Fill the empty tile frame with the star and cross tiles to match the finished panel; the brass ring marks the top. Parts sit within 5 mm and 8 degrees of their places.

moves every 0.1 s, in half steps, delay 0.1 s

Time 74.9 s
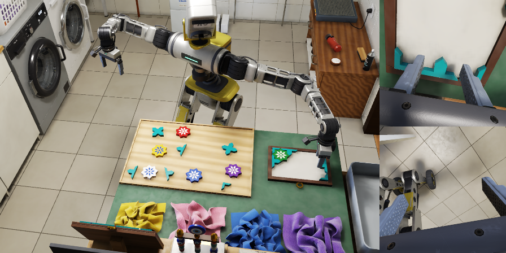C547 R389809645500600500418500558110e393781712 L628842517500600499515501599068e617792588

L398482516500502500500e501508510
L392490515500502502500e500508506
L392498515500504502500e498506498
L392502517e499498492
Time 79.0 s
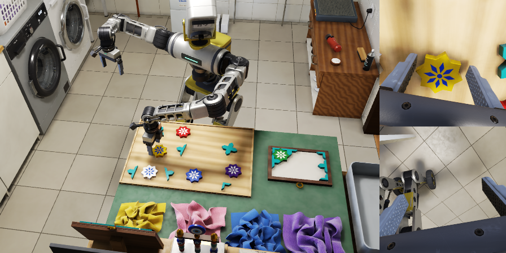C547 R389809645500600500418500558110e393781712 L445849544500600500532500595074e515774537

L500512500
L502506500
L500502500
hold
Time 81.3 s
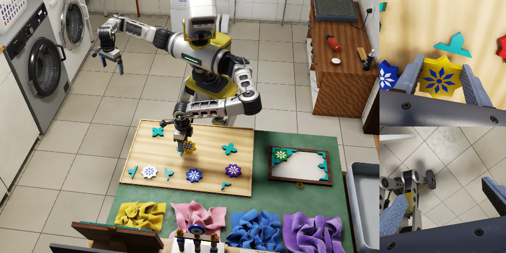C547 R389809645500600500418500558110e393781712 L483838537500600500529501596054e553767532

L601500486500498498500
L601498486500498498500
L601498486500496498500
L603500487
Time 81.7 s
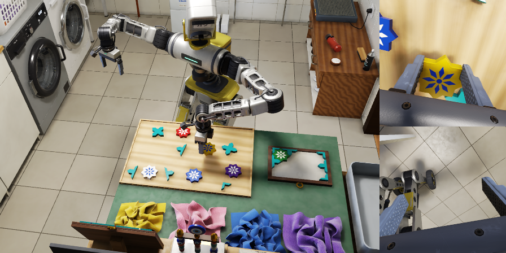C547 R389809645500600500418500558110e393781712 L505838534499600499527501596054e577770538

L601500486500498498500
L601500488500496500500
L603500489
L603500491500498498500
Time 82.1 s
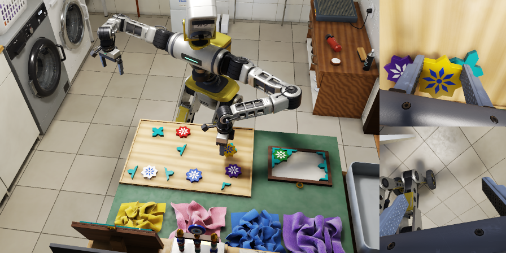C547 R389809645500600500418500558110e393781712 L528838531499600499524501597054e597778552

L601500490500498498500
L601500490500496498500
L603500491e538538577
L603500493500498500500e528540575
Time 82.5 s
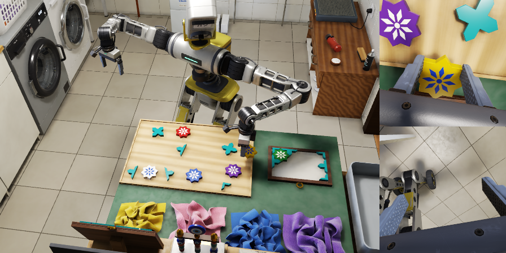C547 R389809645500600500418500558110e393781712 L551838529500600500522500598054e611786570

L603500493500496500500e520532568
L603498493e517524564
L603498495500498498500e510518551
L601500494500498498500e510500545
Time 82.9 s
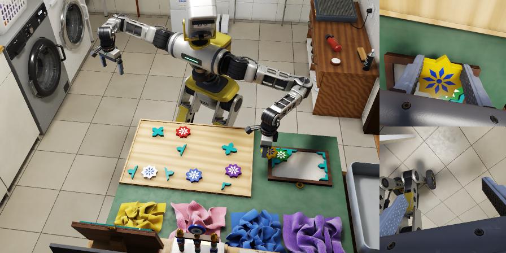C547 R389809645500600500418500558110e393781712 L574838528499600500520500598054e616794586

L601500494500496498500e511488541
L603500495e507494535
L603500495498498500500
L603508497498498500500
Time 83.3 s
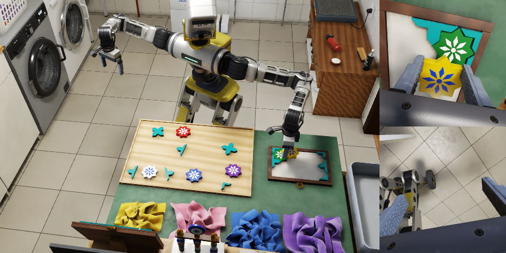C547 R389809645500600500418500558110e393781712 L594838527500600500518500598054e618793595

L600518498500496498500
L586524499e500504504
L568526498500498498500
L548522498
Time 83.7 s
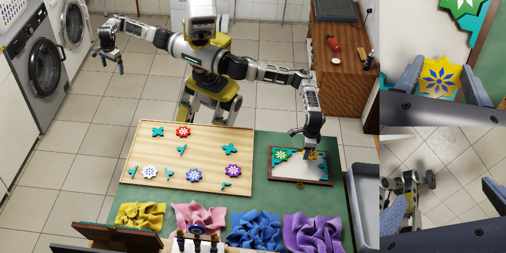C547 R389809645500600500418500558110e393781712 L618841526500600500516500599054e618793598

L528514498498498500500
L512506501
hold
hold
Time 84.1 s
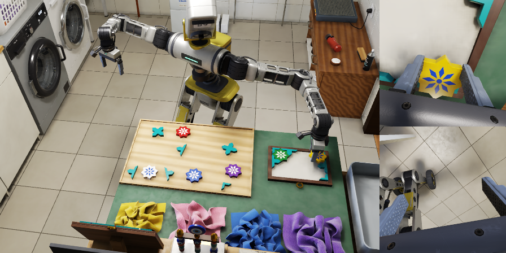C547 R389809645500600500418500558110e393781712 L626845526500600499515501599054e618794598

hold
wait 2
L500502500
L498506502502498500500
L498514502
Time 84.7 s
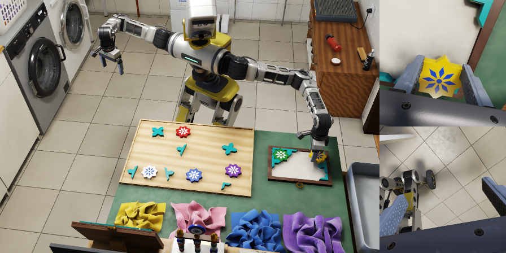C547 R389809645500600500418500558110e393781712 L626845527500600500514500599054e618794598

L500518500
L500518500
L500516500
L500512500
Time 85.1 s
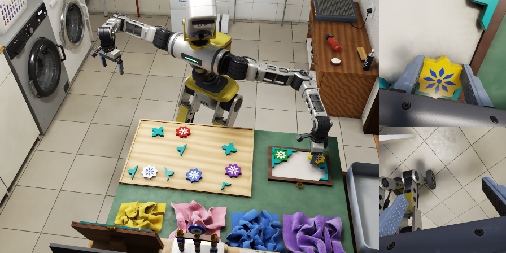C547 R389809645500600500418500558110e393781712 L626849527500600500514500599054e618794598

L500508500500500500510
L500502500498500500509
hold
hold
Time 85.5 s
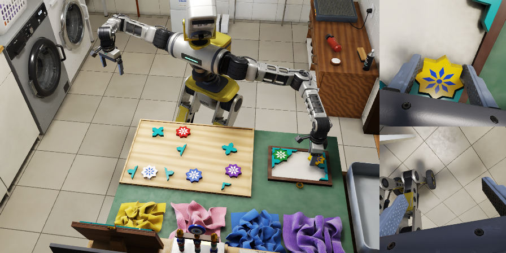C547 R389809645500600500418500558110e393781712 L626851527500600500514500599063e618794598

hold
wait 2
L500486500
L498470500
L488464499502502498500
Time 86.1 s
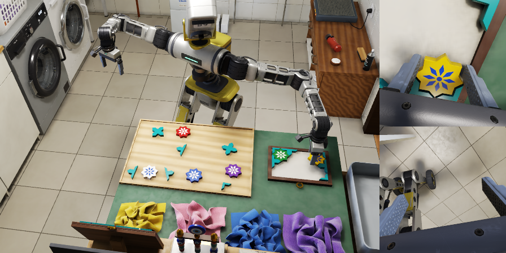C547 R389809645500600500418500558110e393781712 L626848527500600499514501599063e618794599

L476464498502504498510e500496496
L454468496500506500500e500500498
L432474496500508502500e499504492
L412480495500508500500
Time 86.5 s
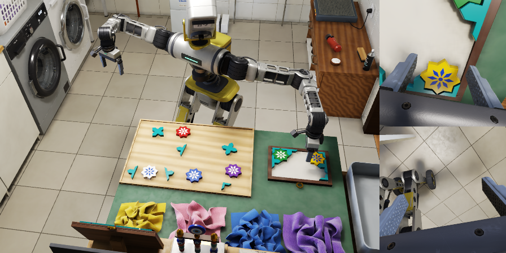C547 R389809645500600500418500558110e393781712 L618841526500600500517500598073e618793598

L398484494500508500500
L392490493500508500500
L392498493500508500500
L394500493502508502500e492496455
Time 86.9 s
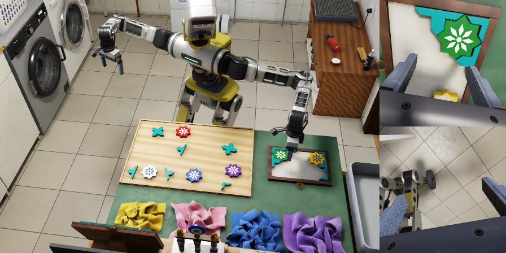C547 R389809645500600500418500558110e393781712 L595838525501600500523500597073e618792594

L394500493502508502500e488494447
L392500493500508502500e485486441
L392502493500508500500e481478434
L394500493500508500500e476474430
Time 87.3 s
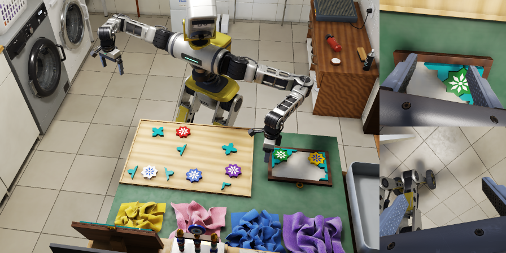C547 R389809645500600500418500558110e393781712 L574838523500600500529500596073e615790582

L394500493500508502500e466472425
L392498493500508502500e458470422
L392500493500508502500
L394500493500508500500
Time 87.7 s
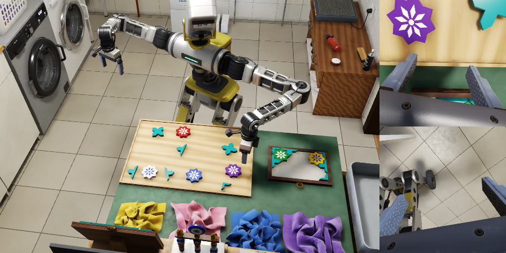C547 R389809645500600500418500558110e393781712 L548838522500600500535500594073e608783565

L394500493500508500500
L394500493500508502500
L394500493500508502500
L392498493500508502500e409470440
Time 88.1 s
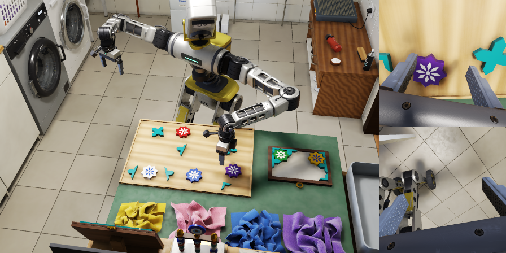C547 R389809645500600500418500558110e393781712 L524838520501600500541500591073e593776548

L392498493500508502500
L394498491498508500500
L394502493500508500500
L394500493500508502500
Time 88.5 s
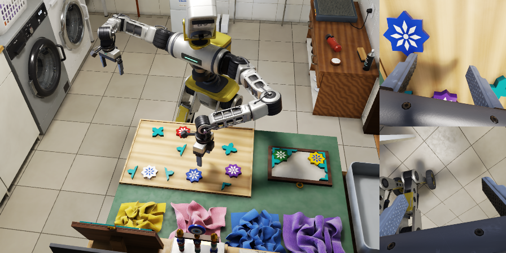C547 R389809645500600500418500558110e393781712 L500838519501600500546500589073e572771536

L394500493500508502500
L394500493500508500500e395492489
L392500493500508500500
L392498493498508502500
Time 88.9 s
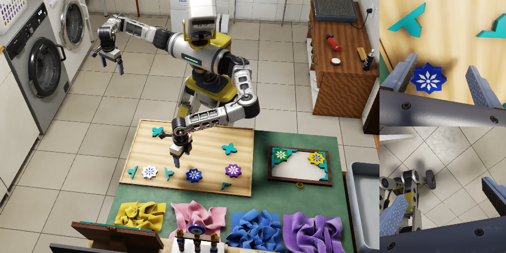C547 R389809645500600500418500558110e393781712 L476838517501600501551499586073e548770531

L394500493498508502500
L394506493500508502500
L396510493500510500500
L410514493498510500500
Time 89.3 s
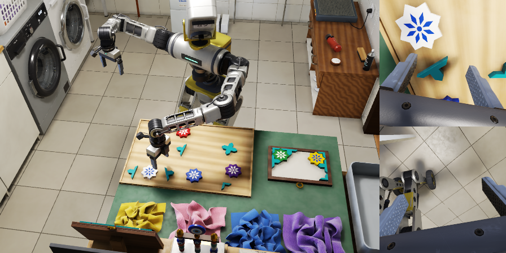C547 R389809645500600500418500558110e393781712 L455839516500600501556499583073e524773534

L426514494498508502500
L450512494
L472508496500504500500
L488504497
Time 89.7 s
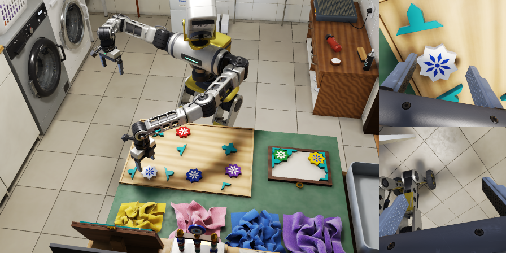C547 R389809645500600500418500558110e393781712 L438842515500600500561500579073e505778542

hold
hold
hold
L500516500
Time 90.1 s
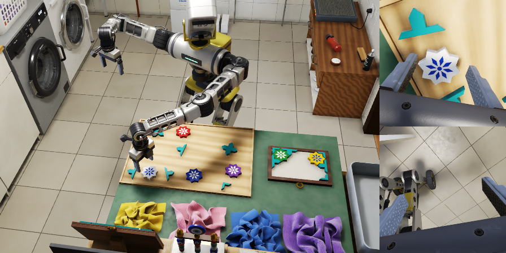C547 R389809645500600500418500558110e393781712 L437842515500600501562499579073e503779544

L500534500e498508502
L500538500e498514504
L500530498e500516504
L500524500
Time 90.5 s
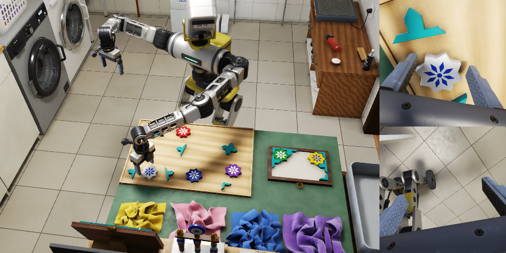C547 R389809645500600500418500558110e393781712 L437848515500600500562500579073e502781544

L500512500
L500506500
hold
hold
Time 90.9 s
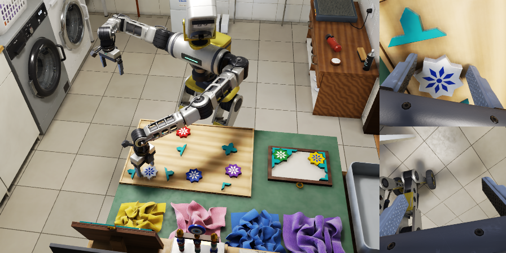C547 R389809645500600500418500558110e393781712 L437851515500600500562499579073e501784545

L500500500498500500460
hold
hold
hold
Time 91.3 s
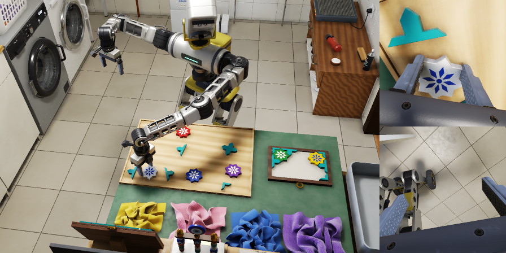C547 R389809645500600500418500558110e393781712 L437851515500600500562500579054e502783545

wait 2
L500484500
L502468500
L512462499500498500500
L524462498
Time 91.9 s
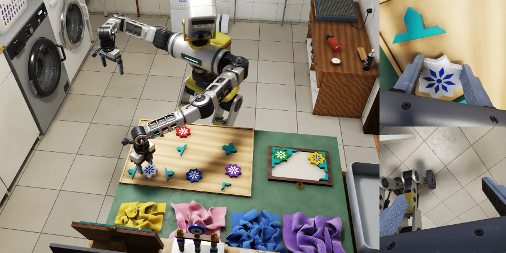C547 R389809645500600500418500558110e393781712 L438848515500600500562500579054e502782544

L546468498502494500500
L568472498502492500500
L589476497500492500500e596468460
L601480496500492500500e605470467
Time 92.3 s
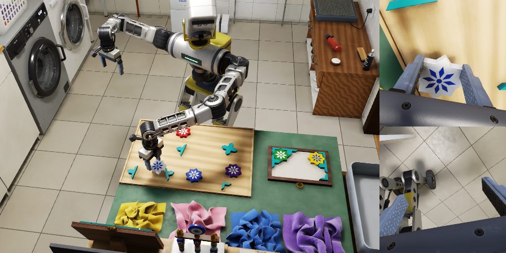C547 R389809645500600500418500558110e393781712 L450840514500600500558500582054e515776537

L605488497502492500500e610476477
L607496495502492500500
L607500495500492498500
L607500495500492498500
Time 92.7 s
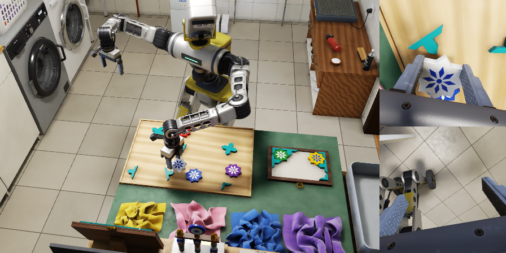C547 R389809645500600500418500558110e393781712 L473838513499600500553501585054e539771531

L607500497500492498500
L607500497500492498500e597498516
L605500495502492500500e593502522
L603498495502492500500e594504530
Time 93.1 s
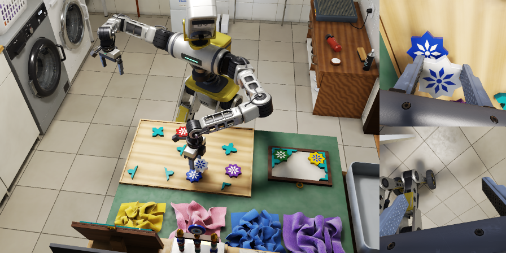C547 R389809645500600500418500558110e393781712 L497838512500600500547501588054e562771533

L605500495500492498500
L605500497500492498500
L605500497500492500500
L607500495500492500500
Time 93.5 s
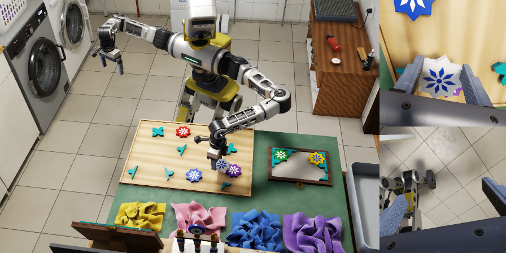C547 R389809645500600500418500558110e393781712 L520838511500600500542500591054e582773541

L605500495500492498500
L605500495500492498500
L605498497500492500500
L605498495500492500500
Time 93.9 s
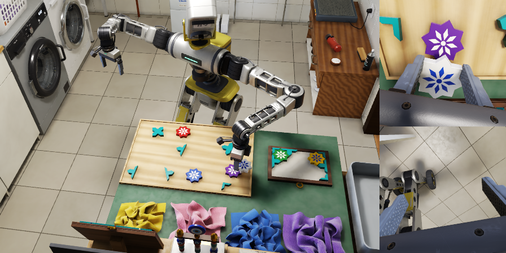C547 R389809645500600500418500558110e393781712 L541838510500600500537500593054e599779553

L605500495500492498500
L605500495500492498500
L605500497500492498500
L605500497500492500500e524524548
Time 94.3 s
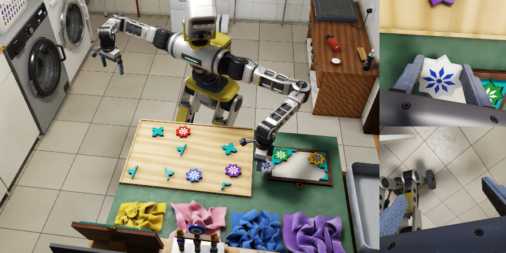C547 R389809645500600500418500558110e393781712 L567838509500600500530500595054e609784566

L605500495500492500500e519526542
L605500495500492500500
L605500495500492498500
L605502497500492498500
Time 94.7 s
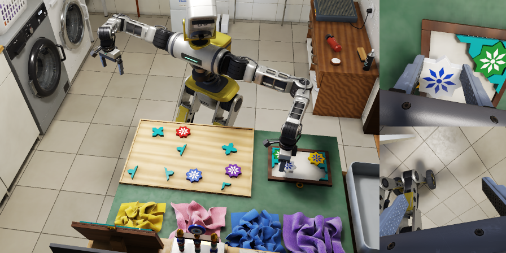C547 R389809645500600500418500558110e393781712 L591838508499600500524500597054e613788576

L605508495498492498500
L603516495498492498500
L589524497500492498500
L571526496500492500500e498504500
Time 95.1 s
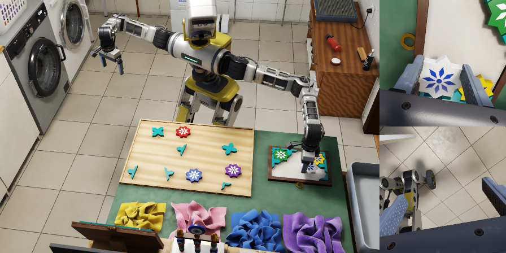C547 R389809645500600500418500558110e393781712 L613841507500600500518500598054e615788579

L548520496e496508496
L528514498500496498500
L514506499
hold
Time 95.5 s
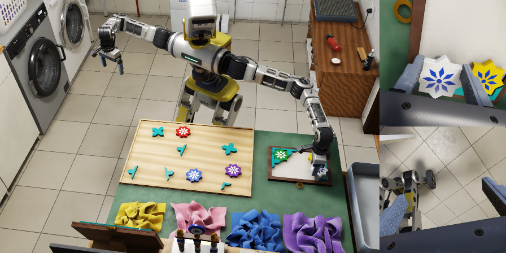C547 R389809645500600500418500558110e393781712 L623845507500600500515500599054e614789579

hold
L498500500
hold
L498502502
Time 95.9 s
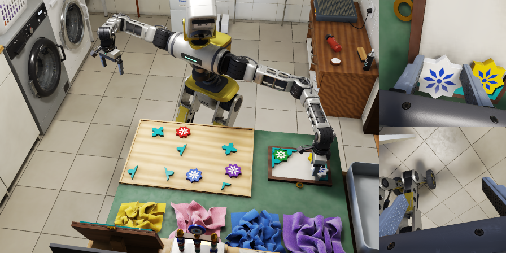C547 R389809645500600500418500558110e393781712 L623845507500600500514500599054e614789578

L498506502
L498514500
L500518500
L500518500
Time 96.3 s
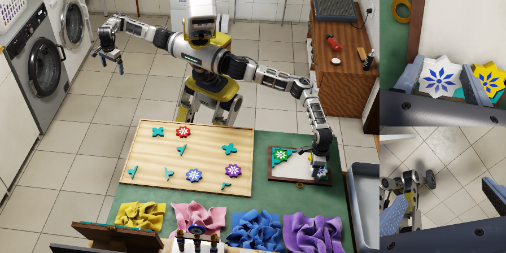C547 R389809645500600500418500558110e393781712 L623847507500600500514500599054e614789579

L500516500
L500512500
L500506500498500500510
L500502500500500500509
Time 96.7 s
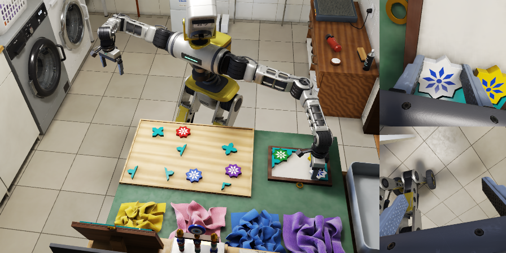C547 R389809645500600500418500558110e393781712 L623850507500600500514500599057e614789578

hold
L500502500500500500500
hold
hold
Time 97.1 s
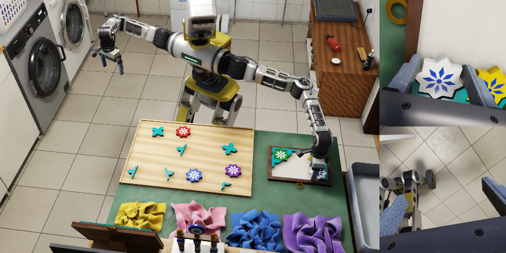C547 R389809645500600500418500558110e393781712 L623851507500600500514500599063e614789578

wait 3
L500484500
L498468500
L488462503500502500500
L476464504500504500477
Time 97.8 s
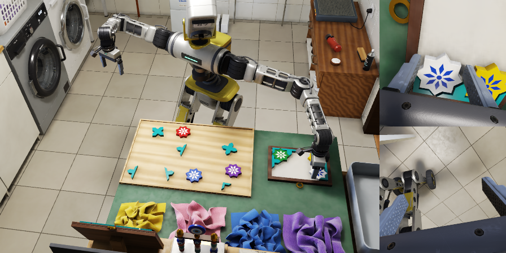C547 R389809645500600500418500558110e393781712 L623847507500600500514500599063e614789579

L455470508500506500500
L435474511500506500500
L416478515500508500500e503506510
L402484518502508500500e501506506
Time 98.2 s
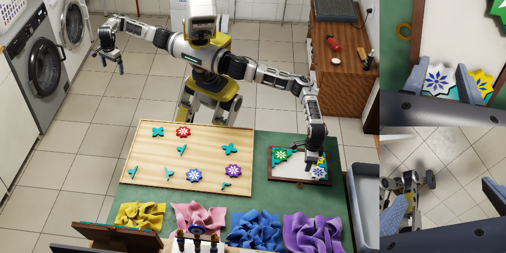C547 R389809645500600500418500558110e393781712 L613840509500600499518501598040e615789581

L398490520502508502500e498504496
L398496522500508502500e498502496
L398500524500508500500e497498490
L398500526502508500500e494494479
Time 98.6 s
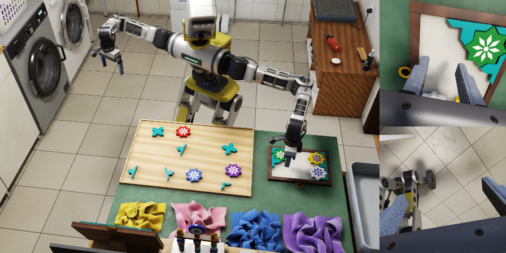C547 R389809645500600500418500558110e393781712 L591838513500600499524500597040e615790581

L398500526502508502500
L400502526500508502500
L401500528500508502500
L401500530500508502500
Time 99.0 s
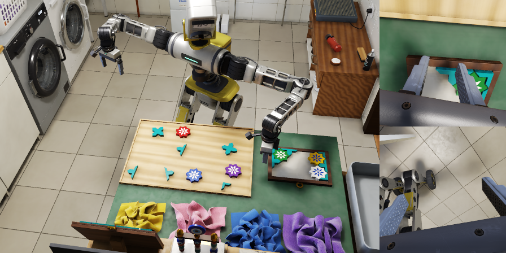C547 R389809645500600500418500558110e393781712 L569838519500600500530500595040e613788575

L401500532500508500500
L401500534502508500500
L403500534502508502500
L403500534500508502500
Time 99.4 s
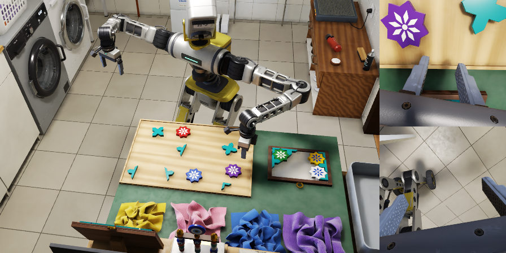C547 R389809645500600500418500558110e393781712 L546838526501600500536500593040e607783564

L403500536500508500500
L402500538500508500500e433466434
L404500538500508502500e425462438
L404498538500508502500
